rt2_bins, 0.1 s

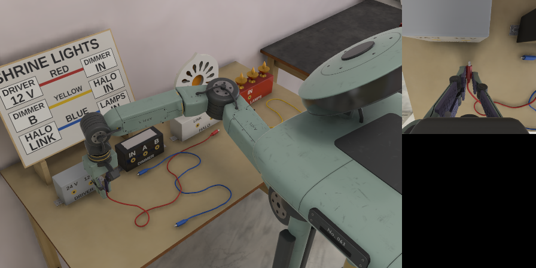R 675 338 68, 8 1 -100, 15 -99 0, 12. Base. Camera -246 599 1040, 64 -43 -64, -55 -83 0

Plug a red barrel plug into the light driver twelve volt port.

0 132 129 125 129 128 129 255 128 128 128
